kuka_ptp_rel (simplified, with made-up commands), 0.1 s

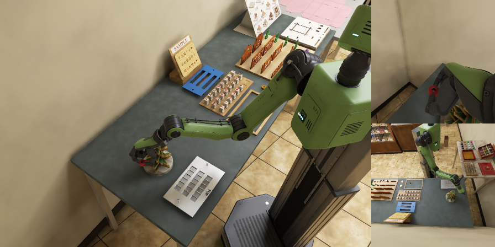R joints 26 3 87 -69 42, 659 -167 164, 24 36 -90, 83 -55 0, 13, tips 17 26 106, 18 63 108, 6 44 69, -10 42 60. Torso joints 851. Base. Camera 654 496 1159, -17 -63 -76, -97 25 1

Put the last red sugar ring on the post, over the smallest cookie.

PTP_REL {A1 -0.15, A2 1.09, A3 4.37, A4 -4.09, A5 1.54}
GRIP(10.9)
